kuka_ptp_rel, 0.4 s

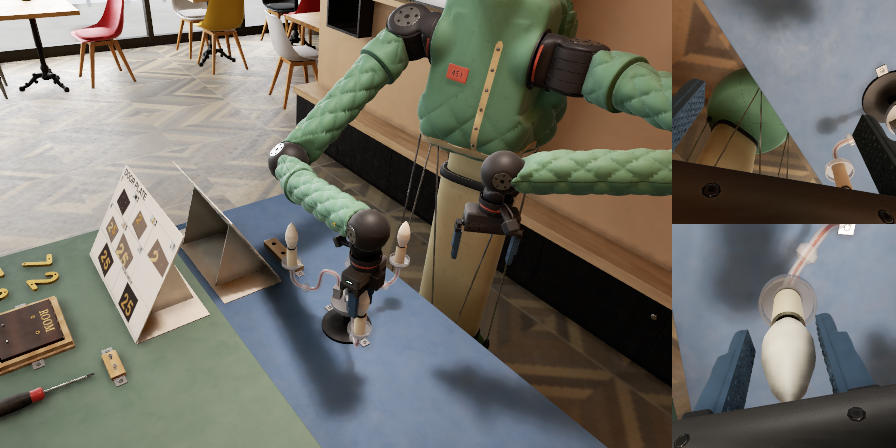R joints 53 16 -63 91 54 -103 154, 764 67 237, -1 -1 -100, -100 2 1, 46. L joints 93 61 -107 132 -99 78 101, 567 252 352, 0 0 -100, 49 -87 0, 110. Torso joints 900. Base. Camera 1525 493 1028, -69 -46 -55, -58 81 5

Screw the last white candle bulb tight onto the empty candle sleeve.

R: PTP_REL {A1 1.88, A2 0.04, A3 2.12, A4 2.05, A5 1.95, A6 -3.79, A7 0.39}
